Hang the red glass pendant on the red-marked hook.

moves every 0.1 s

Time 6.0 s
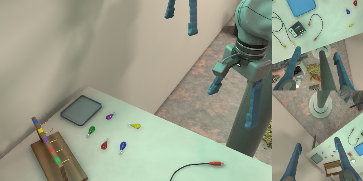C541 R536601449500600500545500411124e517553529 L560620369500600500454500589124e624568317

R500500500500500500460
R496501495500506500460
R489503488499516500460
R479506477497531500500
R469509466496545500500
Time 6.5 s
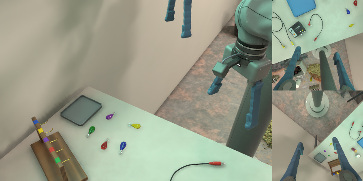C541 R532602445500600499527499404098e516554527 L560620369500600500454500589124e624568317

R462512458495555500460
R459513455494561499460e494525469
R459515455494564499460e495528468
R461515457493565498460e496530469
R462516458493565497472e498530469
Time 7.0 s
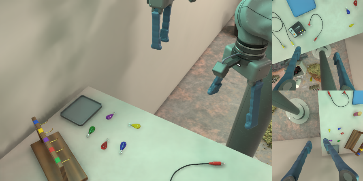C541 R516607428499600492447493416044e514563515 L560620369500600500454500589124e624568317

R463516459493564496500e499530470
R464517460493564495500e501530470
R465518461492564494500e503531470
R467519463492564494500
R467519465492564493500e505524474
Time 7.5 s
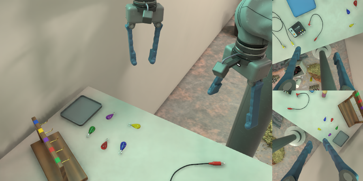C541 R502614413497599485401495488040e514574503 L560620369500600500454500589124e624568317

R469520466492564492500e505519476
R470520467491564491500e505515478
R472521469491564490500e505513479
R473521470491564489500e506513480
R475522472491563488500e506514480
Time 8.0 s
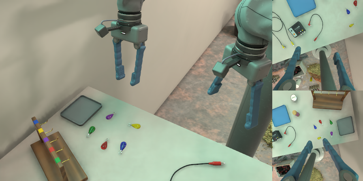C541 R491622400495597478427511568040e516580493 L560620369500600500454500589124e624568317

R476523473490563487500e506513482
R477523474490563486500e507516482
R478523475490563485500e507514483
R479524477490562484500e508516484
R481525479489562483500e507514486
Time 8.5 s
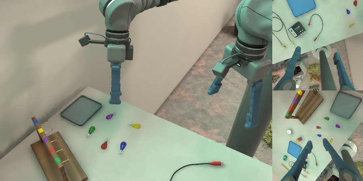C541 R483631392493596472498528596040e519585485 L560620369500600500454500589124e624568317

R482526481489562483500
R484527482489561482500e508516488
R485527483489561481500e509518488
R487528484489561480500e508515490
R487529486489561479500e508518490
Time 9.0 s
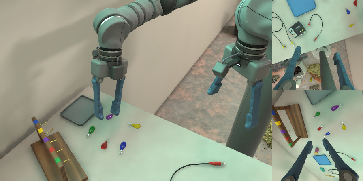C541 R476642384491593465581528552040e522592480 L560620369500600500454500589124e624568317

R488531487488560478500e509518491
R489538488488558477500e510521491
R489547488488555478500
R492551490491543482500
R494548493494528489500
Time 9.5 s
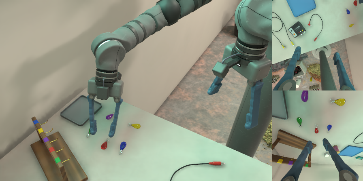C541 R472657380489591459599505486040e527600475 L560620369500600500454500589124e624568317

R497536496497514495500
hold
hold
hold
hold
R500501500
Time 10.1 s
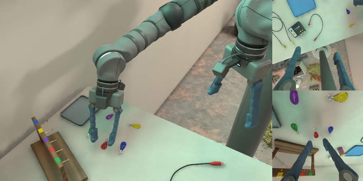C541 R471666379488590458596500474040e530603472 L560620369500600500454500589124e624568317

R499507500
R498513500
R498518500500501500500
R499520500
R499518500
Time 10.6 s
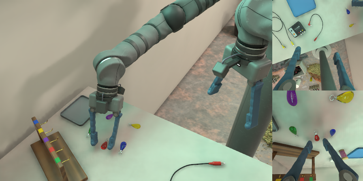C541 R471671379488590458596500473040e531604470 L560620369500600500454500589124e624568317

R500514500
R500508500
R500504500
hold
R500501500500500500473
R500500500
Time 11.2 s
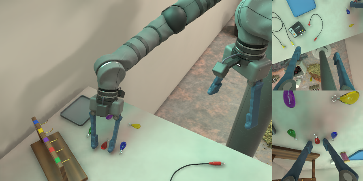C541 R471674379488590458596500473040e532605469 L560620369500600500454500589124e624568317

hold
hold
hold
hold
R500499500
R500495500500500500495
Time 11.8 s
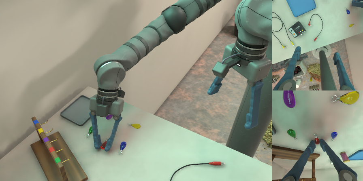C541 R471674379488590458596500473018e532605469 L560620369500600500454500589124e624568317

R500489500
R500481500
R500475500
R500479500
hold
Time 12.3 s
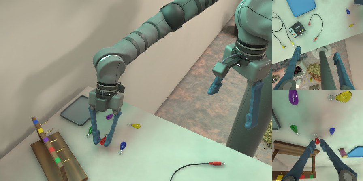C541 R471667379488590458596500473018e530603472 L560620369500600500454500589124e624568317

hold
hold
hold
hold
R499496500501492505500
R499492500502484512500
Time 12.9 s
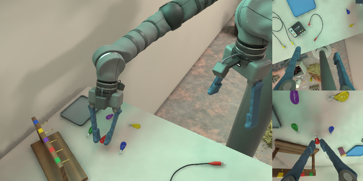C541 R471666379488590458597501474018e530603472 L560620369500600500454500589124e624568317

R498487499504471521500
R497483499506462527500
R496482498509455532500
R495481497511453534500
R494483496513453535500
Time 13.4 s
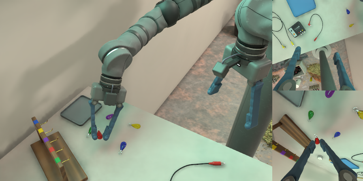C541 R469660378478588457593532517018e526602478 L560620369500600500454500589124e624568317

R493484495515453535500
R492485494517453535500
R491487493519454535500
R489489492520455536500
R489491491522455536500
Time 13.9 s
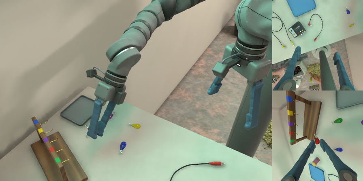C541 R466654376463583458533554577018e524597480 L560620369500600500454500589124e624568317

R488493491523456536500
R487495490525457535500
R485498489527458535500
R483500488527460534500
R480503486523468528500
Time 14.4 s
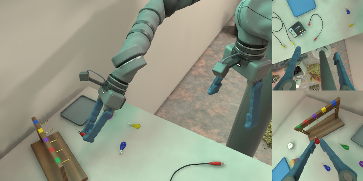C541 R461652372449576459461522589017e524591475 L560620369500600500454500589124e624568317

R479507485517477520500
R482508487510487512500
R486508490
hold
hold
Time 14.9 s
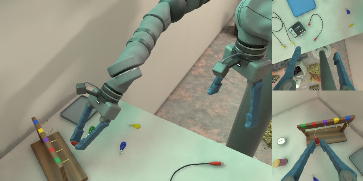C541 R454655367444572459441500581017e530592465 L560620369500600500454500589124e624568317

hold
hold
hold
R498502497
R496505495
R494507493
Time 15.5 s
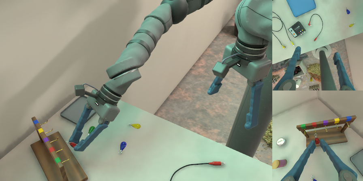C541 R453656366444572459441500581017e532593463 L560620369500600500454500589124e624568317

R493507494
R493506495
R495505497
R496505497499500501500
R496505498499500503500
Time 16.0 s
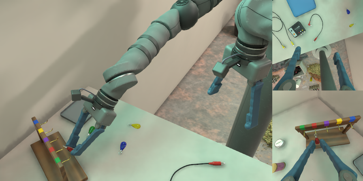C541 R451658364444572459441500581017e539594454 L560620369500600500454500589124e624568317

R496505497498500504500
R495505497496500506500
R495505496494501508500
R494505496493500509500
R495505496493500509500
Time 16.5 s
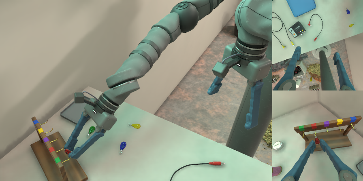C541 R449660363438565456442500581017e539597456 L560620369500600500454500589124e624568317

R497505496494499508500
R498504498495499506500
hold
R500501499
hold
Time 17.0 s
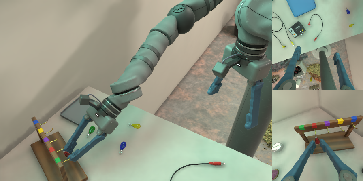C541 R448661362434557452441500581017e537600459 L560620369500600500454500589124e624568317

hold
R500500500501500500528
hold
hold
hold
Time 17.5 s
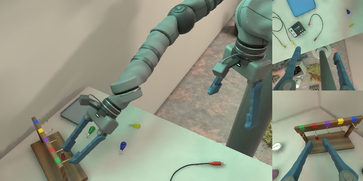C541 R448661362434558452441500581046e538600459 L560620369500600500454500589124e624568317

hold
hold
R500499500
R503495502
R508491506e478488523
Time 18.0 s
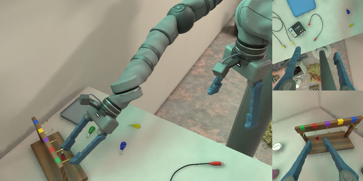C541 R448661362434558452441500581046e537600459 L560620369500600500454500589124e624568317

R517485513e465477539
R526479520e460470548
R534475527e461466553
R538471530500500499500
R535472527
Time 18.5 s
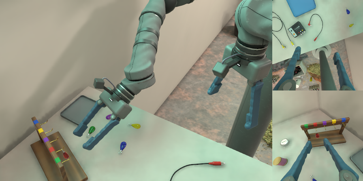C541 R459652370433557452441499581046e523589477 L560620369500600500454500589124e624568317

R529476521
R518484513e491481517
hold
hold
hold
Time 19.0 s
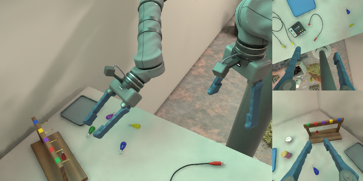C541 R465646375434557452441500581046e519583485 L560620369500600500454500589124e624568317

hold
hold
hold
hold
hold
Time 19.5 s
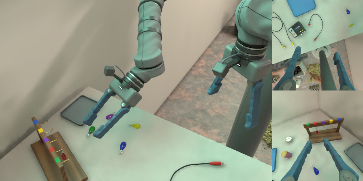C541 R465646375434558452441500581046e519582485 L560620369500600500454500589124e624568317

hold
hold
hold
hold
hold
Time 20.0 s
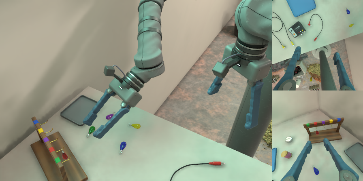C541 R465646375434558452441500581046e519582485 L560620369500600500454500589124e624568317

hold
hold
hold
hold
hold
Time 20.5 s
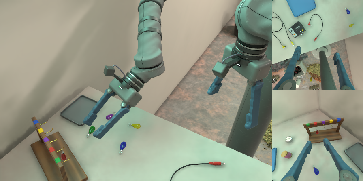C541 R465646375434558452441500581046e519582485 L560620369500600500454500589124e624568317

done
